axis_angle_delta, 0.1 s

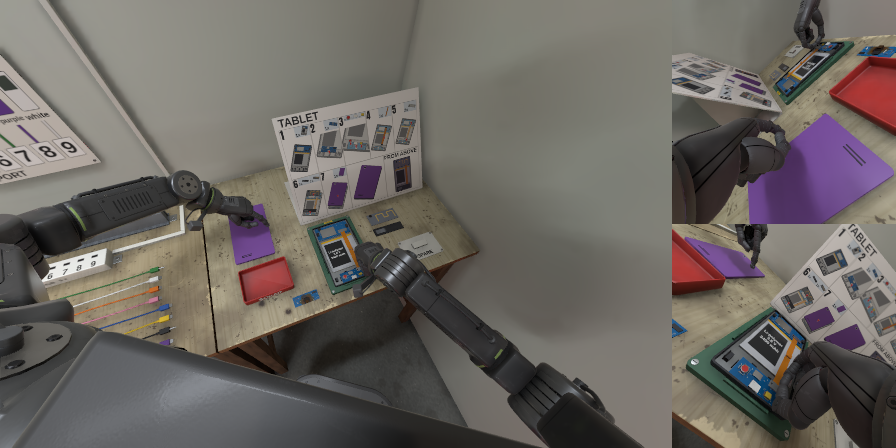R 435 19 23, 4 3 -100, 83 56 5, 0, tips 15 33 90, 16 44 91, 5 36 58, -8 34 52, -18 33 46. L 476 351 40, -2 -2 -100, -56 83 0, 0, tips 27 -65 80, 24 -92 102, 4 -34 54, -8 -32 50, -19 -31 46. Base. Head 13 54. Camera 125 18 640, 57 13 -81, 22 -97 0

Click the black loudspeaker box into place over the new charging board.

right position: -0.1 0.0 0.3; thumb: 0.0 -0.3 0.1; index: 0.0 0.5 0.1; middle: 0.0 0.0 0.3; ring: 0.0 0.0 0.2; little: 0.0 0.0 0.1
left position: -0.1 0.0 0.0; thumb: 0.0 0.0 0.0; index: 0.0 0.1 0.0; middle: 0.0 0.0 0.0; ring: 0.0 0.0 0.0; little: 0.0 0.0 0.0
base: 0.0 0.0 0.0
